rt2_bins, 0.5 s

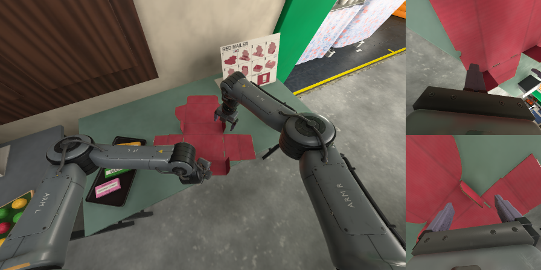R 642 -118 85, 3 2 -100, -58 -81 -4, 94. L 390 -17 77, 29 -27 -92, 82 -43 38, 0. Base. Head 0 62. Camera 224 0 732, 47 0 -88, 0 -100 0

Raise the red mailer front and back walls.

0 129 129 139 131 127 57 0 101 70 109 113 142 194 254 128 128 128 128 128
